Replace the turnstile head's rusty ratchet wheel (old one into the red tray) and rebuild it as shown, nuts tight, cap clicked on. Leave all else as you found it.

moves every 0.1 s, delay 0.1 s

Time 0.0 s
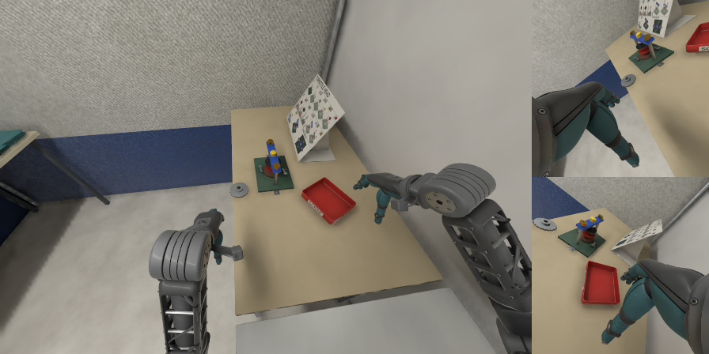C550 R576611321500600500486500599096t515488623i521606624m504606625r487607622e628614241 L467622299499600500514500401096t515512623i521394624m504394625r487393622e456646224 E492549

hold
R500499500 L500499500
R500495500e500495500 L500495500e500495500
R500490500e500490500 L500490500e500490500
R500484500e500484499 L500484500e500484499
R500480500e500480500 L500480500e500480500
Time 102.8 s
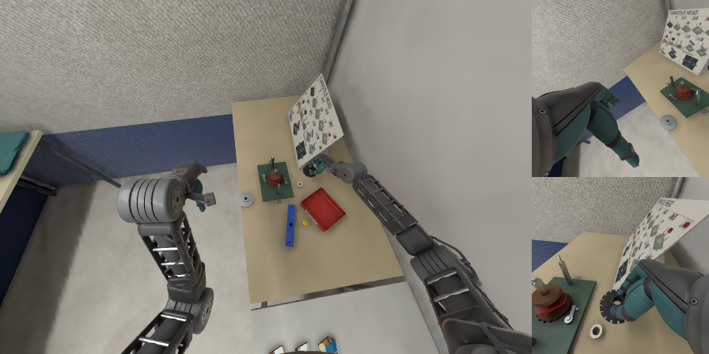C563 R558689358452588503506500600012t516527624i516562625m506544563r489543555e612628250 L454619302499600500516500401096t515512623i521394624m504394625r487393622e452644228 E491563

R512545501500505500500
R506536500
R502522501
hold
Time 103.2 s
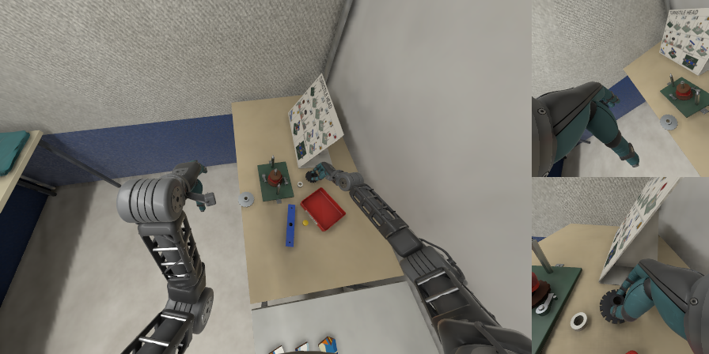C563 R563705358452587505512500599012t516527624i516562625m506544563r489543555e608631250 L454619302499600500516500401096t515512623i521394624m504394625r487393622e452644228 E491563

hold
hold
hold
R500501500
R500502500
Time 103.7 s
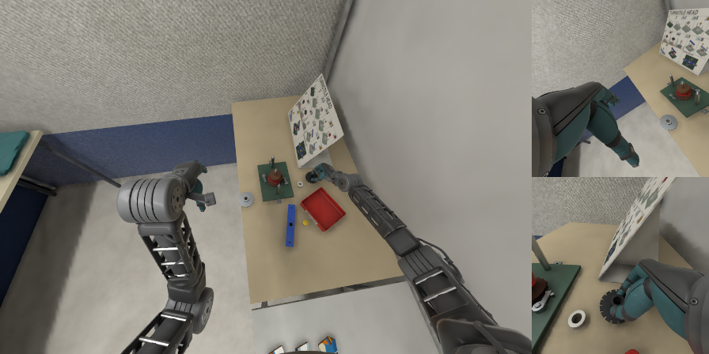C563 R563706358452588506512500599012t516527624i516562625m506544563r489543555e607632250 L454619302499600500516500401096t515512623i521394624m504394625r487393622e452644228 E491563

R500503500
R500504500
R500505500
R500505500
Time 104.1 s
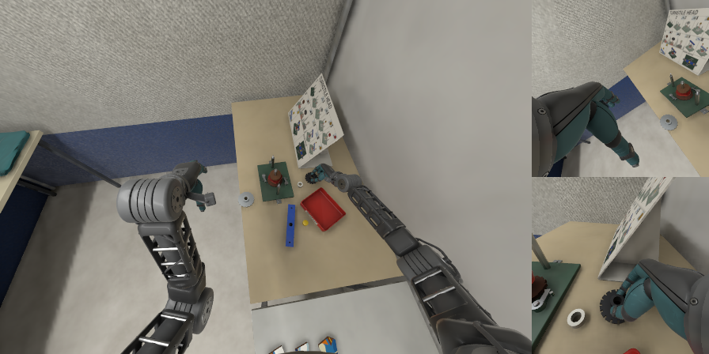C563 R563708358452588506512500599012t516527624i516562625m506544563r489543555e606632251 L454619302499600500516500401096t515512623i521394624m504394625r487393622e452644228 E491563

R500504500
R500504500
R500504500
R500500500
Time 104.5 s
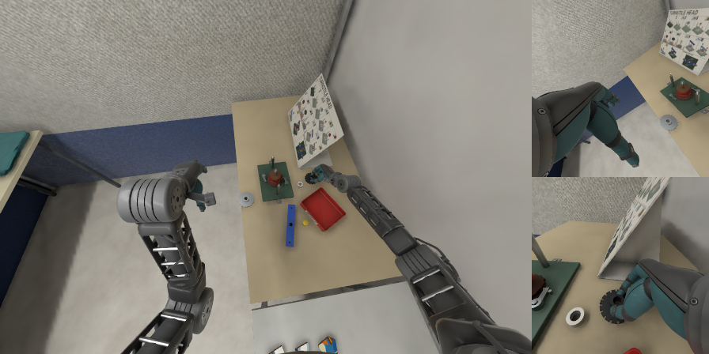C563 R563709358452588506512500599012t516527625i516562625m506544563r489543555e605632251 L454619302499600500516500401096t515512623i521394624m504394625r487393622e452644228 E491563

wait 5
Rt501514496i502488496
Rt500505499i500496499
Rt500499500i500501500
Rt500497500i500503500
Rt500495500i500505500
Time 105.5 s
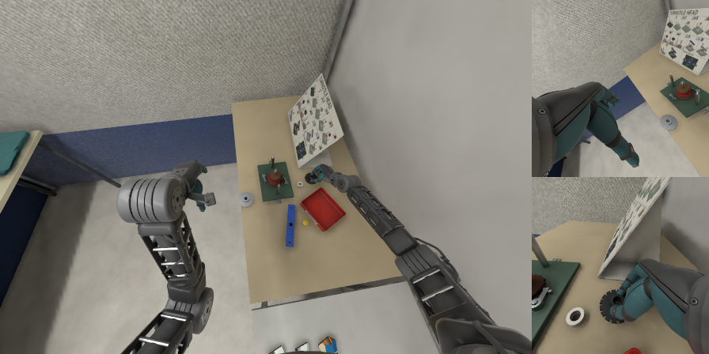C563 R563709358452588506512500599013t516526625i516563626m506544563r489543555e605632251 L454619302499600500516500401096t515512623i521394624m504394625r487393622e452644228 E491563

Rt500484499i500519499m500501504r500498504
Rt499479500i499523500m500500506r501497506
Rt499481500m500500506r501498507
Rt499493500i500508500m500500506r501499506
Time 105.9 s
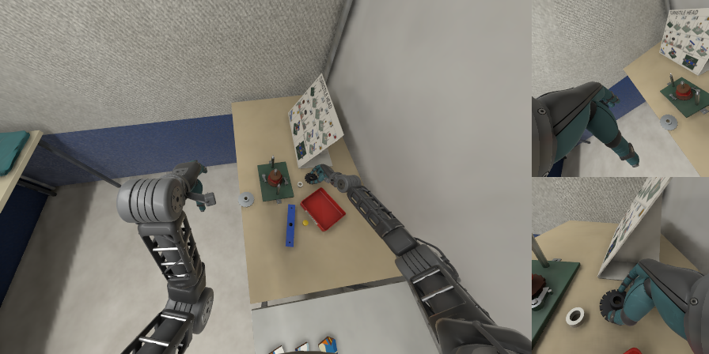C563 R563709358452588506512500599040t516509624i515583626m506545567r490541560e605632251 L454619302499600500516500401096t515512623i521394624m504394625r487393622e452644228 E491563

Ri500501500m500499505r500500505
R500498500t500503500m500499504
R500489500m500499503
R501477500
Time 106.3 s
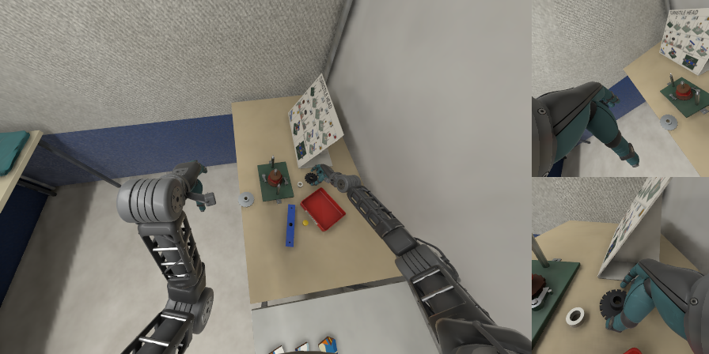C563 R563709358452588506512500599045t515506624i515587626m506544573r490541566e606632251 L454619302499600500516500401096t515512623i521394624m504394625r487393622e452644228 E491563

R501462500
R500452499
R500445499
R499444500
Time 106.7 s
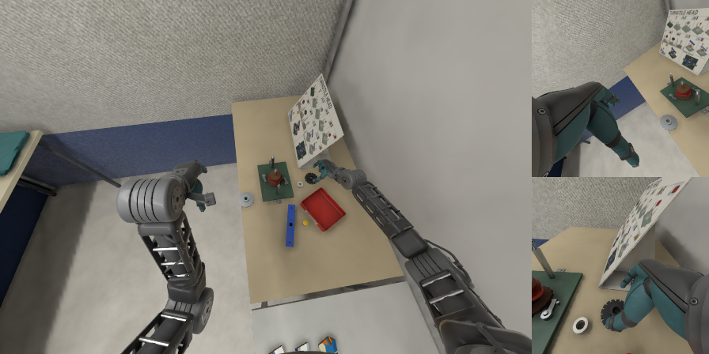C563 R563693358452588506512500599044t515506625i515587626m506543574r490541566e613629248 L454619302499600500516500401096t515512623i521394624m504394625r487393622e452644228 E491563

R497444500500499500500
R492445500500497500500
R484450499500494500500
R475458499500491500500
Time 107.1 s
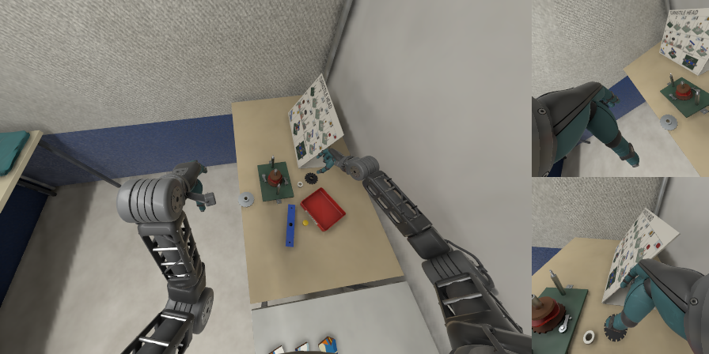C563 R562673358452588505511500599044t515506625i515587626m506543574r490541566e618625248 L454619302499600500516500401096t515512623i521394624m504394625r487393622e452644228 E491563

R461472498500487500500
R451485498500483500500
R444495498499480500500
R444499498499480500500
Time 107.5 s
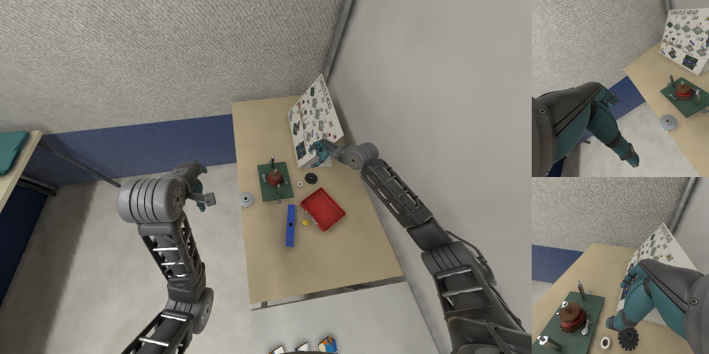C563 R548661357452588498494500600044t515506625i515587626m506543574r490541566e615623254 L454619302499600500516500401096t515512623i521394624m504394625r487393622e452644228 E491563

R443501498500480500500
R445503498500481501500
R451509498500483501500
R461517499500487500500
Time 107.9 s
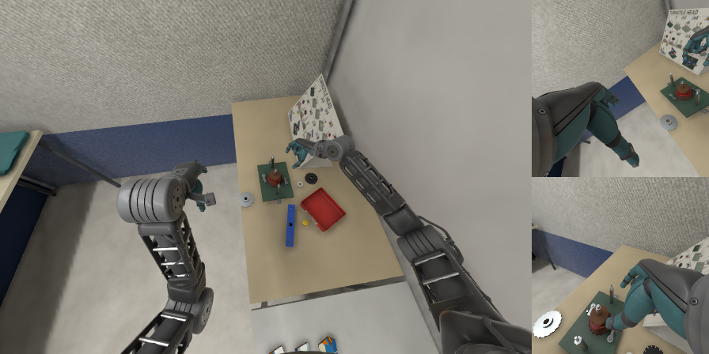C563 R526661356455588484467500594044t515506625i515587626m506543574r490541566e603625264 L454619302499600500516500401096t515512623i521394624m504394625r487393622e452644228 E491563

R475530499501491500500
R485538500500495500500
R495542499
R498540500
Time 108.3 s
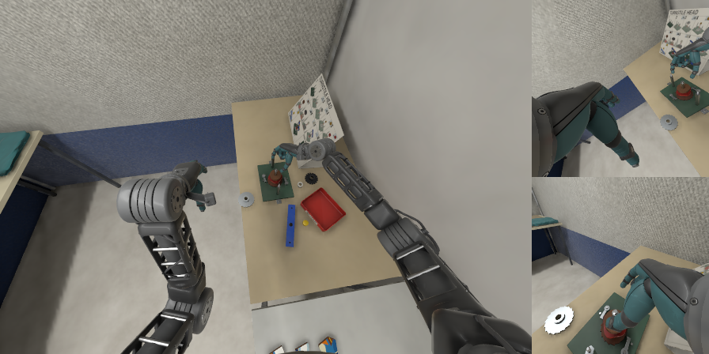C563 R514672355457588478454500589044t515506625i515587626m506543574r490541566e593627268 L454619302499600500516500401096t515512623i521394624m504394625r487393622e452644228 E491563

R500540500
R500539500
R500534500
R500527500
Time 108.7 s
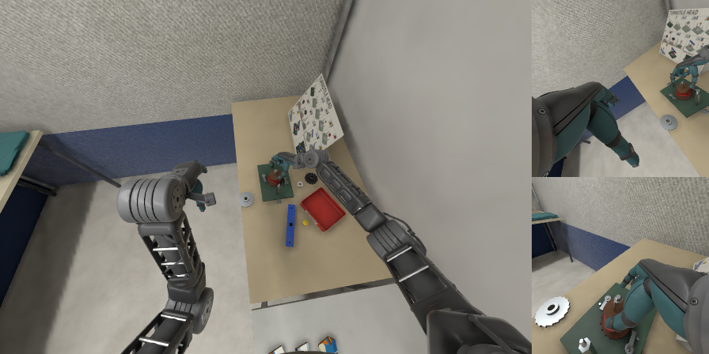C563 R514688355457588477454501589044t515506625i515587626m506543574r490541566e587630267 L454619302499600500516500401096t515512623i521394624m504394625r487393622e452644228 E491563

R501516501
hold
hold
hold
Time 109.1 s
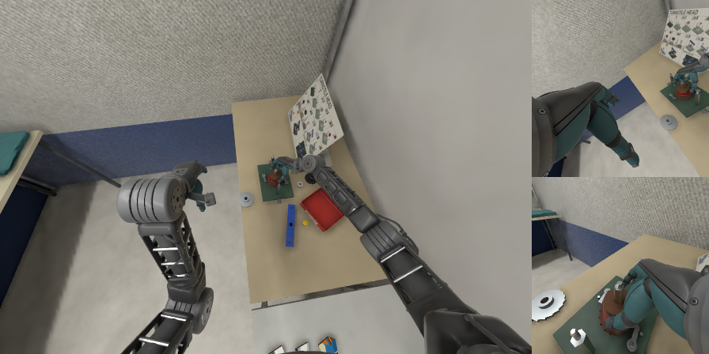C563 R514695355457588477454500589044t515506625i515587626m506543574r490541566e584631267 L454619302499600500516500401096t515512623i521394624m504394625r487393622e452644228 E491563

hold
Rt500504500i500496500
hold
Ri500496500
Rt500504500i500496500
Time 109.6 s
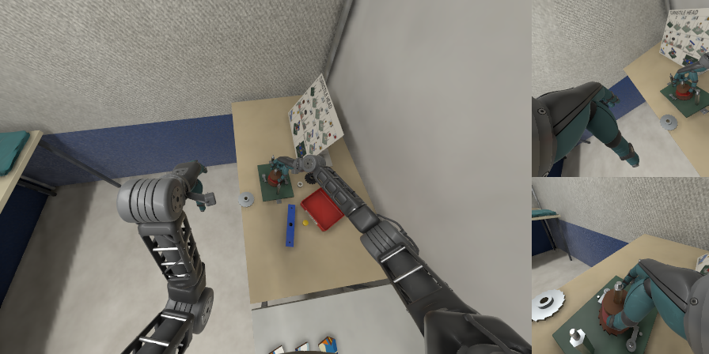C563 R514695355458588478454500589039t515510625i515583626m506543574r490541566e584631267 L454619302499600500516500401096t515512623i521394624m504394625r487393622e452644228 E491563

Ri500495500
Rt500503500i500495500
Rt500503500i500495500
Rt500499500i500495500
Ri500495500
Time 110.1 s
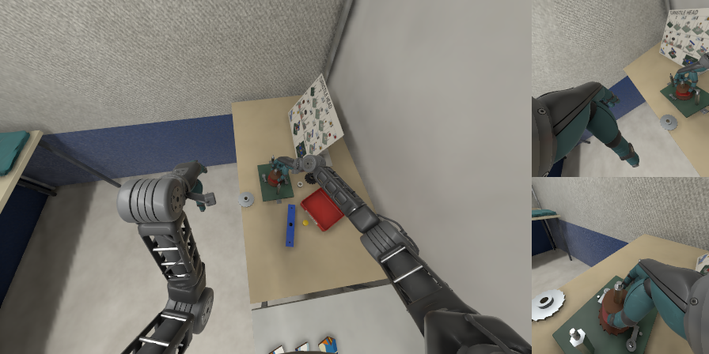C563 R514695355458588478454500589034t515511625i515576626m506543574r490541566e584631267 L454619302499600500516500401096t515512623i521394624m504394625r487393622e452644228 E491563

Rt500504500
Rt500513499i500492499m500500497r500500498
Rt501520497i502486497r500500497
R500496500t501519497i502484496m500500497
R500490500t501520497i502481496m500500497r500500497
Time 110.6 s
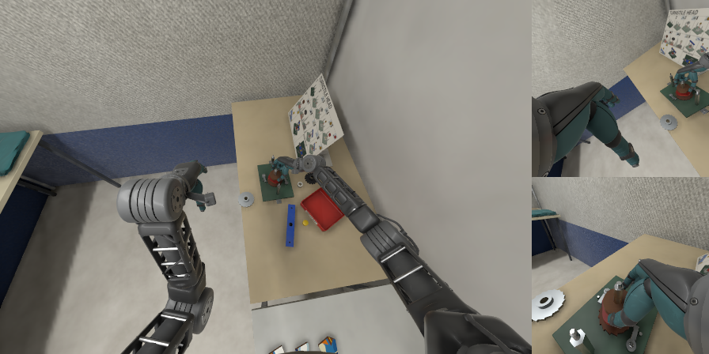C563 R514695355458588478454500589031t515513624i515575626m506543572r490541564e584631267 L454619302499600500516500401096t515512623i521394624m504394625r487393622e452644228 E491563

R500480500t501519497m500500497r500500497e512496501
R500471500m500500497e515494501
R500464500m500500497r500500497e516493502
R500461500
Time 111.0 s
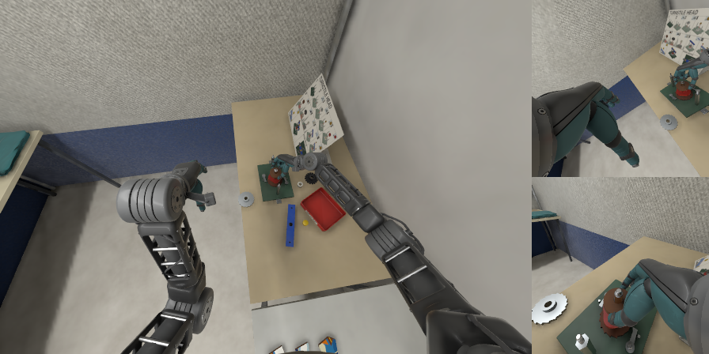C563 R514688355458588478454500589030t515514624i515575625m506543569r490541561e588629267 L454619302499600500516500401096t515512623i521394624m504394625r487393622e452644228 E491563

R499462497500499500500m500500497r500501497
R499464492500498500500
R499473482500496500500m500500497r500501498
R498484468500494500500
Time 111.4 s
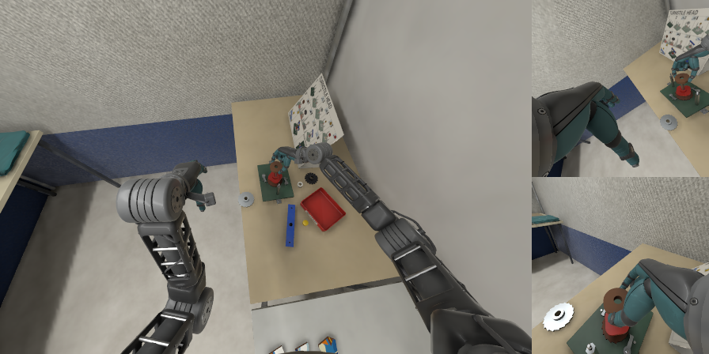C563 R513673354458588478453500588030t515514624i515575625m506543565r490542557e593627267 L454619302499600500516500401096t515512623i521394624m504394625r487393622e452644228 E491563

R497494454499492500500
R496498446499490501500m500501499r500501499
R496503443500489501500
R496509444500489500500
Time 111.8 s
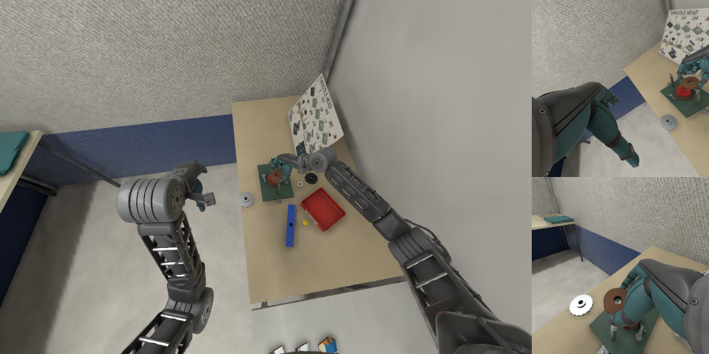C563 R513669338460588474445500583030t515514624i515575625m506544563r490542556e602628260 L454619302499600500516500401096t515512623i521394624m504394625r487393622e452644228 E491563

R496521448499490500500
R497533456499492500500
R497544465499493501500
R498551473500495500500
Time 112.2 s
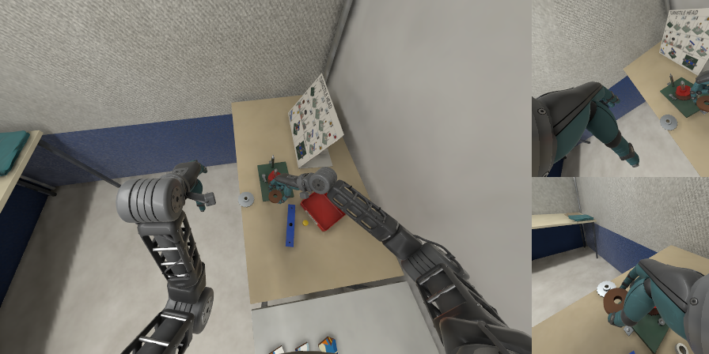C563 R511676317464588469434500575031t515514624i515575625m506544563r490543556e609630251 L454619302499600500516500401096t515512623i521394624m504394625r487393622e452644228 E491563

R498555482500496500500
R498556489
R499550495
R500539498
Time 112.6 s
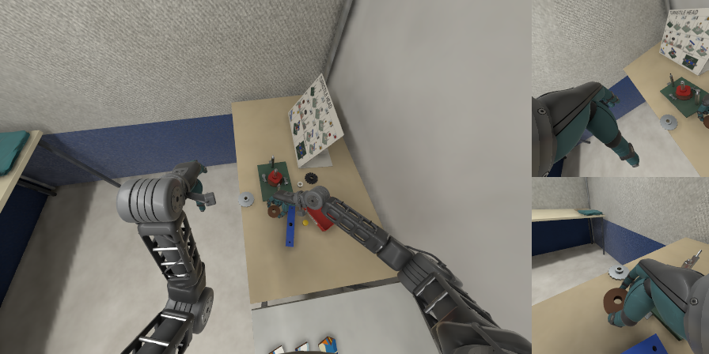C563 R511697308466588466430500571031t515514624i515575625m506544563r490543556e605635245 L454619302499600500516500401096t515512623i521394624m504394625r487393622e452644228 E491563

R501524500500500500500
R501511501
hold
R500500500
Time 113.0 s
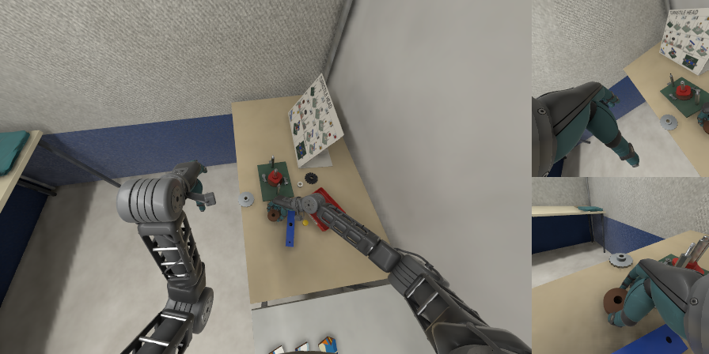C563 R511709308466588466430500571031t515514624i515575625m506544563r490543556e601638244 L454619302499600500516500401096t515512623i521394624m504394625r487393622e452644228 E491563

hold
hold
R500501500
R500503500
R500505500
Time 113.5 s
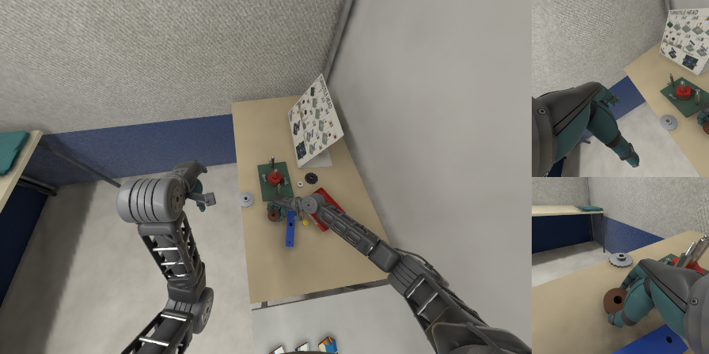C563 R511709308466588466430500571031t515514624i515575625m506544563r490543556e601638244 L454619302499600500516500401096t515512623i521394624m504394625r487393622e452644228 E491563

R500505500
R500504500
R500500500
Rt499519497m500501500
hold
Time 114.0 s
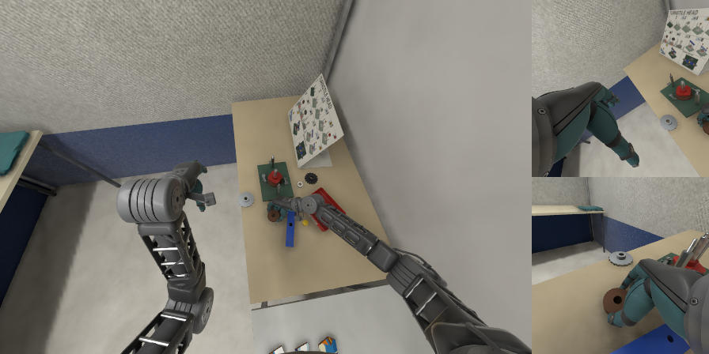C563 R511710308466588466430500571031t516514624i515575625m506544563r490543556e600638244 L454619302499600500516500401096t515512623i521394624m504394625r487393622e452644228 E491563

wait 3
Rt500514498i502486497
Rt500505500i501495500
Rt500499500i500501500
Rt500497500i500503500
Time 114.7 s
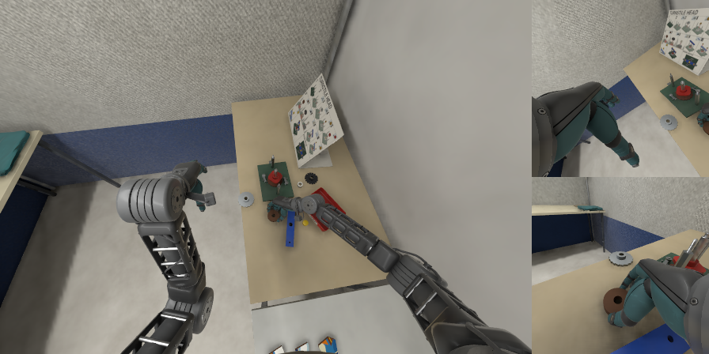C563 R511710308466588466430500571032t515514624i515575625m506545563r490543556e600638244 L454619302499600500516500401096t515512623i521394624m504394625r487393622e452644228 E491563

Rt500495500i500505500
Rt500490500i500512500m500499505r500498504
Rt500490500i500510500m500498507r500497506
Ri500506500m500498507r500497507
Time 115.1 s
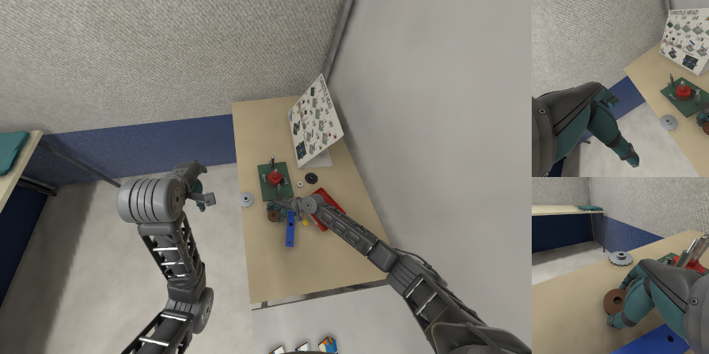C563 R511710308466588466430500571043t515506625i515585626m506545565r490542558e600638244 L454619302499600500516500401096t515512623i521394624m504394625r487393622e452644228 E491563

R500498500t500501500m500500506r500499506
R500488500t500504500m500500504r500500504
R500476500m500500503r500501503
R500460500m500500502
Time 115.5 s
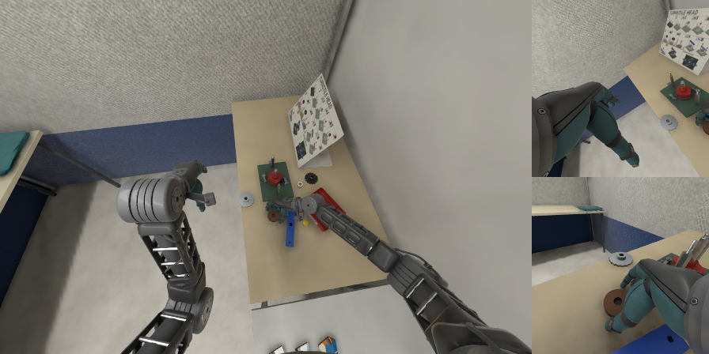C563 R511709308466588466430500571047t515504625i515588626m506544572r490540564e601638244 L454619302499600500516500401096t515512623i521394624m504394625r487393622e452644228 E491563

R500449502
R501445509500501500500
R502448518500503500500
R502453530500506500500
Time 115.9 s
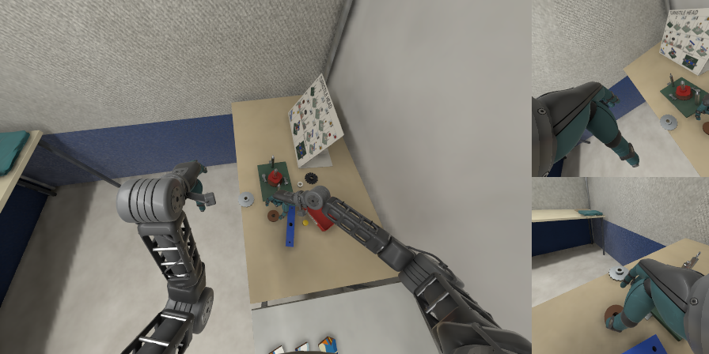C563 R511690309466588467430500572045t515506624i515588626m506544574r490541566e607634246 L454619302499600500516500401096t515512623i521394624m504394625r487393622e452644228 E491563

R503459539500507500500
R503464546500508500500
R503469550500509500500
R504477553500510500500
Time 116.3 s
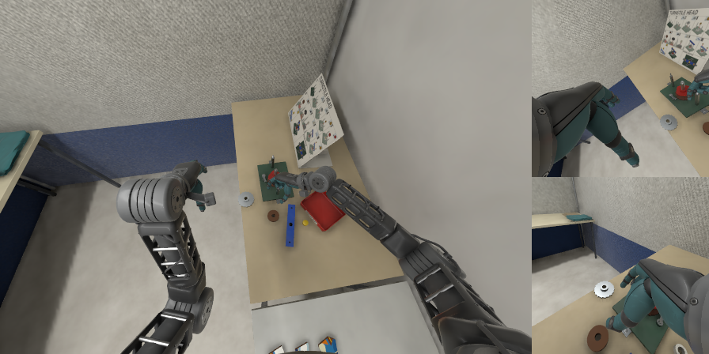C563 R512672326463588471438500579045t515506624i515588626m506544574r490541566e605629256 L454619302499600500516500401096t515512623i521394624m504394625r487393622e452644228 E491563

R504486555500510500500
R504495553500510500500
R503503547500509500500
R502515534501507500500
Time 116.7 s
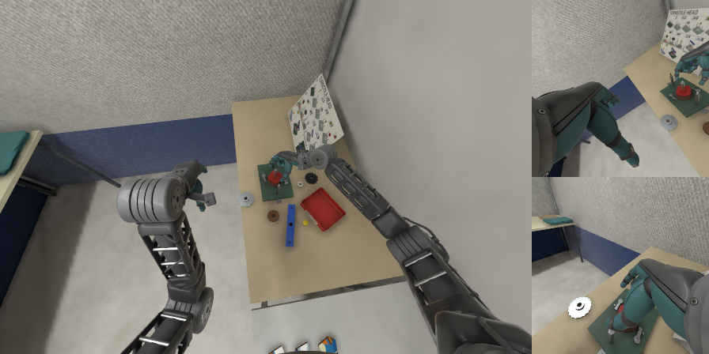C563 R513667345459588475448500585045t515506624i515588626m506544574r490541566e599627264 L454619302499600500516500401096t515512623i521394624m504394625r487393622e452644228 E491563

R501526520501504500500
R501532508
R501532503
R500532500
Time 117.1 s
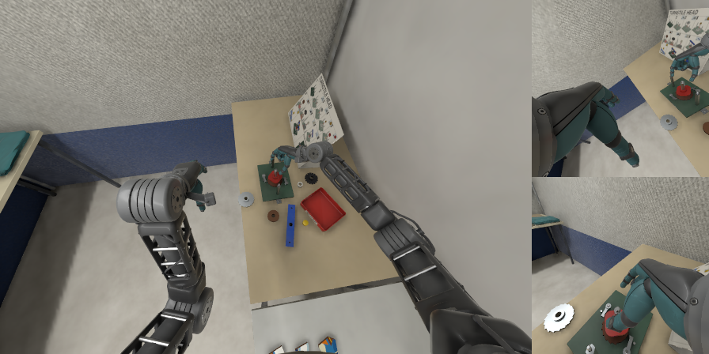C563 R514675355457588478453500589045t515506624i515588626m506544574r490541566e592628267 L454619302499600500516500401096t515512623i521394624m504394625r487393622e452644228 E491563

R500531500
R499531500
R500530500
R500526500
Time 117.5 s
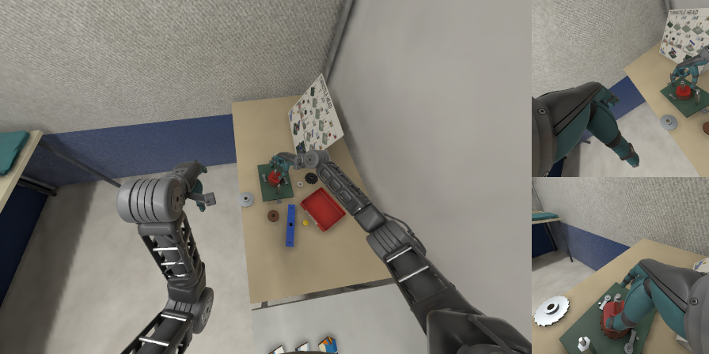C563 R514688355457588478454500589045t515506624i515588626m506544574r490541566e587630266 L454619302499600500516500401096t515512623i521394624m504394625r487393622e452644228 E491563

R500520500
R500511501
hold
hold
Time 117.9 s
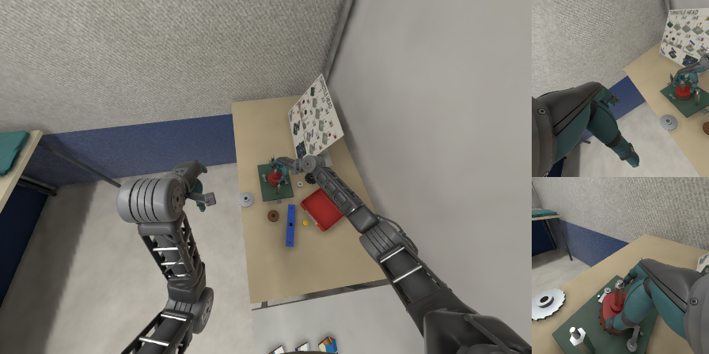C563 R514696355458588478454500589045t515506624i515588626m506544574r490541566e583631266 L454619302499600500516500401096t515512623i521394624m504394625r487393622e452644228 E491563

hold
hold
Rt500511500i500490500
hold
Rt500510500i500490500
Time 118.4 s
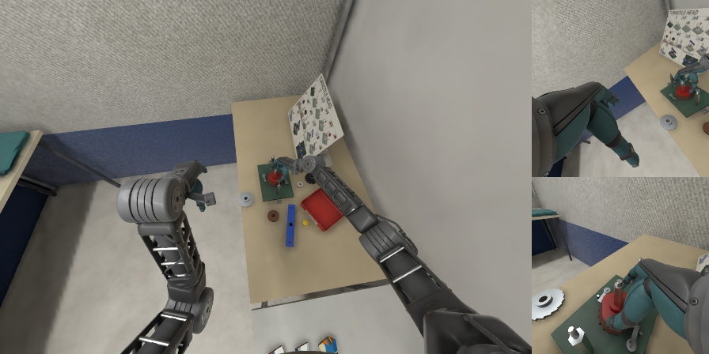C563 R514696355458588478454500589038t515511625i515583626m506544574r490541566e583631266 L454619302499600500516500401096t515512623i521394624m504394625r487393622e452644228 E491563

Rt500501500i500499500
Rt500506499i501493499m500500499r500500499
Rt500502500i500497500m499500500r500499500
Rt500500499m500500501
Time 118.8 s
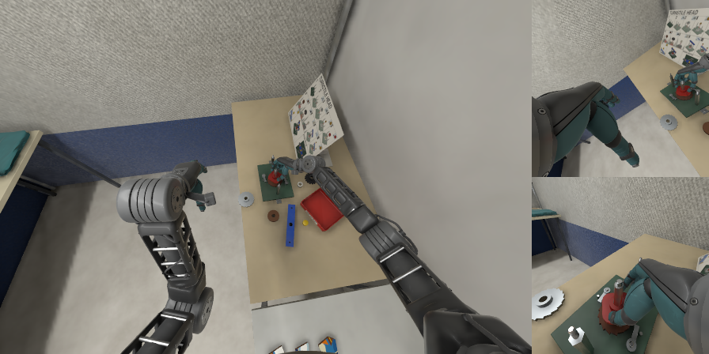C563 R514696355458588478454500589025t515519624i516574625m506544574r490540565e583631266 L454619302499600500516500401096t515512623i521394624m504394625r487393622e452644228 E491563

Rt500506499i500492499m500500499r500500499
R500501500t500501500i499500500m501500500r500501500
R500503500i500501500
R499504500m500500501r500500501
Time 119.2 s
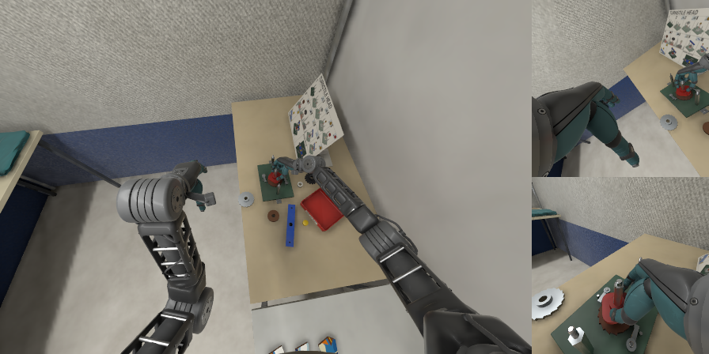C563 R514696355458588478454500589021t515521624i515571625m507543573r490540565e583631266 L454619302499600500516500401096t515512623i521394624m504394625r487393622e452644228 E491563

R499505500
R500505500t500499500
R500500500
Ri499501500
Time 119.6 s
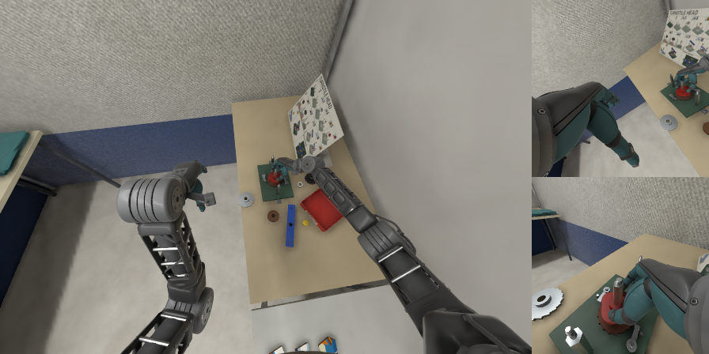C563 R514697355458588478454500589025t516519624i516574626m506543574r490540566e582631267 L454619302499600500516500401096t515512623i521394624m504394625r487393622e452644228 E491563

hold
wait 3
R501500499
R501499499
hold
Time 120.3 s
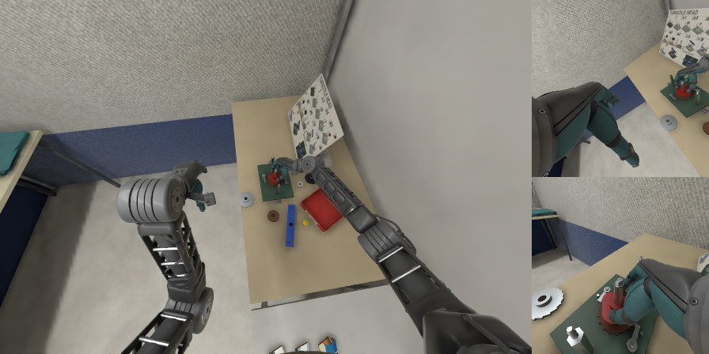C563 R514697355458588478454500589025t515519624i515574626m506543574r490540566e583631266 L454619302499600500516500401096t515512623i521394624m504394625r487393622e452644228 E491563

hold
hold
Rt500505500i500494500
hold
Ri500494500
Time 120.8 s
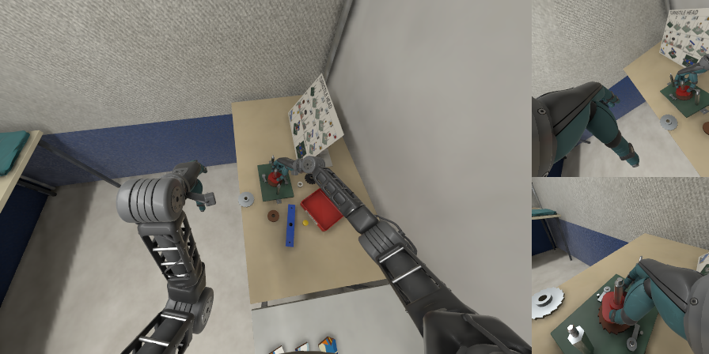C563 R514697355458588478454500589024t515520624i515574626m506543574r490540566e583631266 L454619302499600500516500401096t515512623i521394624m504394625r487393622e452644228 E491563

Rt499504500i500494500
Rt499500500i500494500
Rt500498500i501494500
Rt500501500i500497499
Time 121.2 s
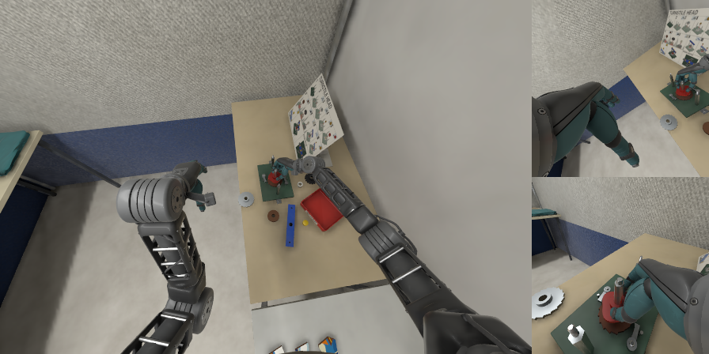C563 R514697355458588478454500589016t515524624i515566626m506543574r490540566e583631266 L454619302499600500516500401096t515512623i521394624m504394625r487393622e452644228 E491563

Rt501509499i501493498m500500499r500500499
Rt501517497i501488496m500500497r500500497
Rt502520495i503484495
R500497500t501518495m500500497r500500497
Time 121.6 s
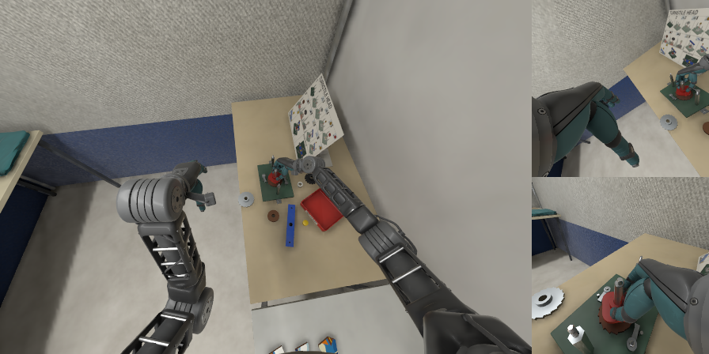C563 R514697355458588478454500589014t515525624i515564625m506544573r490540564e583631266 L454619302499600500516500401096t515512623i521394624m504394625r487393622e452644228 E491563

R500492500t501518495i503482494m500500497r500500497
R500483500m500500497
R500474500m500500497r500500497
R500468500
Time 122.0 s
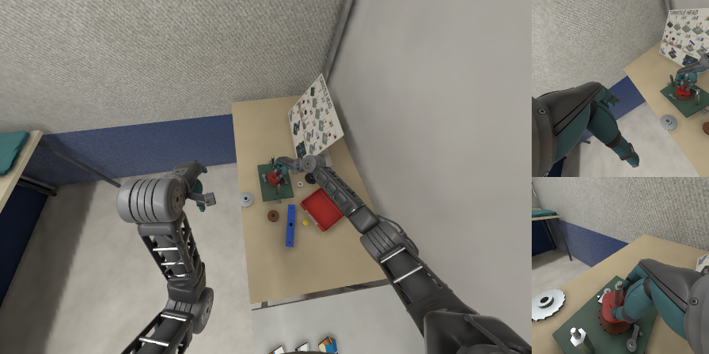C563 R514694355458588478454500589014t515525624i516564625m507544569r490540561e584631266 L454619302499600500516500401096t515512623i521394624m504394625r487393622e452644228 E491563

R500465500t502518495m500500497r500501497
R500465500
R500465500
R502467500m500500497r500501498
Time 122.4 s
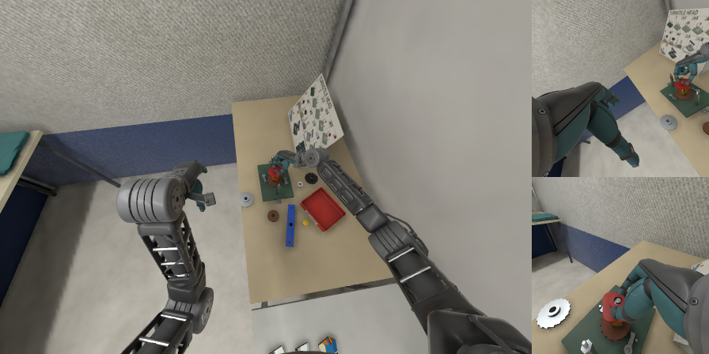C563 R514681355458588478454500589014t515525624i515564625m507544566r490541558e589629266 L454619302499600500516500401096t515512623i521394624m504394625r487393622e452644228 E491563

R505470500500501500500
R514479501500503500500
R523493501500506500500m500501499r500501499
R534507501499508500500
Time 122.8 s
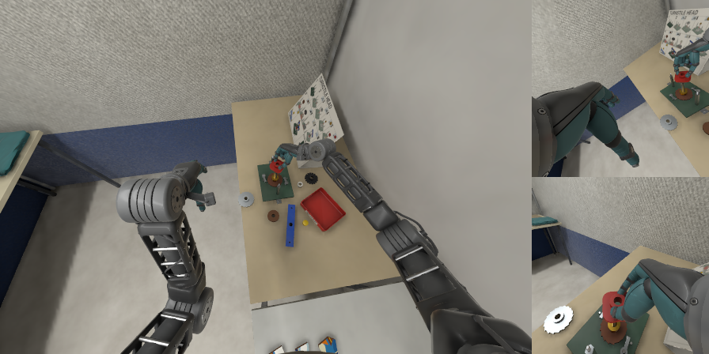C563 R516669355457588479455499589014t515525624i515564625m507544563r490542556e594627267 L454619302499600500516500401096t515512623i521394624m504394625r487393622e452644228 E491563

R542517501499510500500
R548521501500511501500
R551522501500511500500
R551522501500511500500
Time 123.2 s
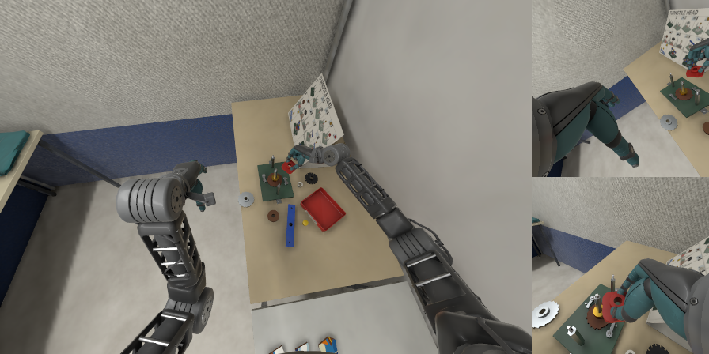C563 R531674356455588484467500595014t515525624i515564625m507545563r490543556e602628260 L454619302499600500516500401096t515512623i521394624m504394625r487393622e452644228 E491563

R550522502500512500500e520498484
R550523502500512500500
R550522502500512500500
R550522502500512500500
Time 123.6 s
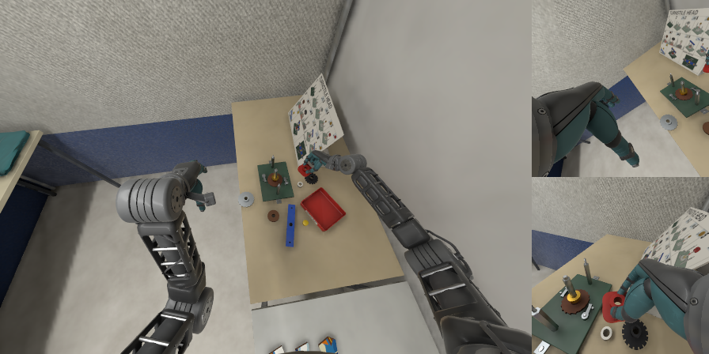C563 R552682357453588492483500599014t515525624i515564625m507545563r490543556e610628253 L454619302499600500516500401096t515512623i521394624m504394625r487393622e452644228 E491563

R550522502500512500500
R550522502500511500500
R549522502500511500500
R544523502500510500500
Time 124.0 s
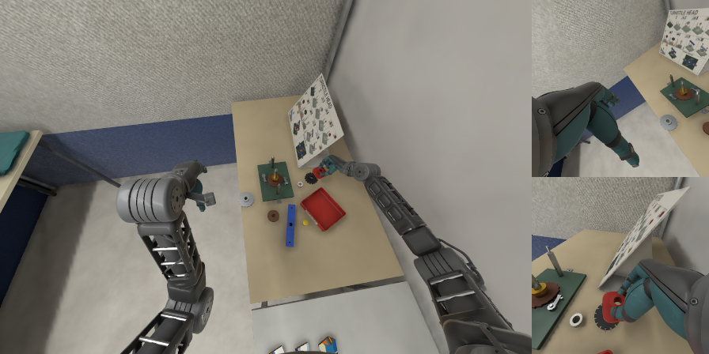C563 R572691358452588499499500600014t515525624i515564625m507545563r490543556e614627249 L454619302499600500516500401096t515512623i521394624m504394625r487393622e452644228 E491563

R536526501500509499500
R524526501500506499500
R512525501
R505518501501502500500
